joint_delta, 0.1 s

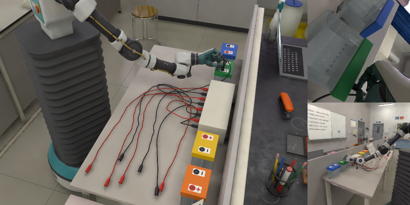R joints 30 22 30 -124 -40 62, 592 -543 151, 17 -98 8, 98 18 11, 0, tips 15 39 106, 19 54 109, 7 45 63, -10 43 56, -22 42 51. Torso joints 412. Base. Camera -427 -1327 1019, 44 60 -67, 81 -59 0

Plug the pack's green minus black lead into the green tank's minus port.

R480502541536517459500t504511494i503487491m500500500r500500500l500500500 B500500500
